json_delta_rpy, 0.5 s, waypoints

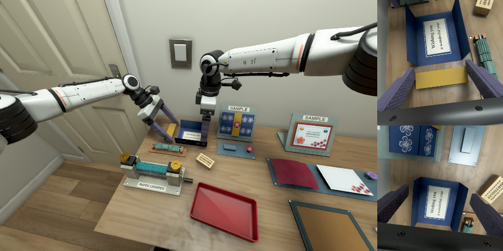R 540 -59 74, 0 0 -100, -99 14 0, 126. L 562 87 31, -8 -56 -82, -99 15 0, 103. Base. Head 1 44. Camera 152 2 455, 72 2 -69, 2 -100 0

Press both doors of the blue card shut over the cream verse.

{"right": {"position": {"x": 0.0, "y": 0.0, "z": -28.7}, "rotation": {"roll": 0.0, "pitch": -0.1, "yaw": 0.0}}, "left": {"position": {"x": -0.1, "y": 0.0, "z": -0.1}, "grip": 0.77}, "base": {"forward": -0.1, "left": 0.0, "turn_left": 0.0}, "head": {"pan": -0.1, "tilt": 0.0}}
